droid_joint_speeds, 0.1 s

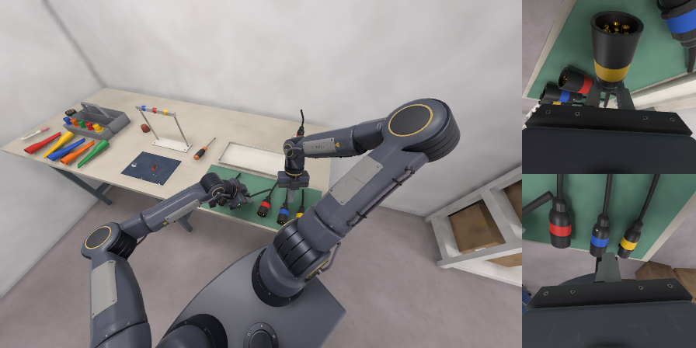R joints 97 22 69 124 142 -65 34, 226 -361 915, -27 21 -94, -60 -80 -1, 0. L joints 0 97 71 89 87 -58 -17, 366 -251 858, -8 -55 -83, 96 -28 9, 24. Torso joints 525. Camera 31 -49 1532, 47 -38 -79, -63 -78 0

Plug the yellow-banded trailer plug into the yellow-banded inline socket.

[0.17, 0.07, -0.07, 0.02, 0.02, 0.16, 0.01, 0.64, -0.01, 0.00, 0.00, 0.00, 0.00, 0.00, 0.00, 1.00, 0.000]
